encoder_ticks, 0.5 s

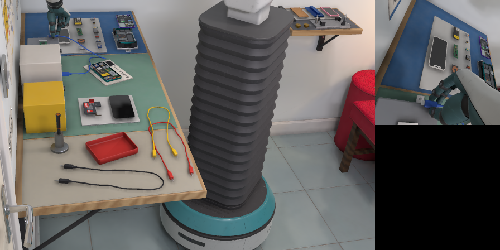R joints 34 60 44 -155 104 -64, 351 -673 112, 25 7 -97, -89 -37 -26, 8, tips 13 33 125, 24 54 126, 6 57 124, -10 43 56, -22 42 52. Torso joints 436. Base. Camera 1844 668 1020, -75 -36 -56, -48 88 8
2440,2725,2545,282,3228,1325,8,13,33,125,24,54,126,6,57,124,-10,43,56,-22,42,52,436,0,0,2048

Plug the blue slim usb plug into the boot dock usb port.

2447,2715,2529,270,3216,1323,0,15,43,123,22,48,123,6,56,124,-10,42,58,-21,41,53,436,0,0,2048
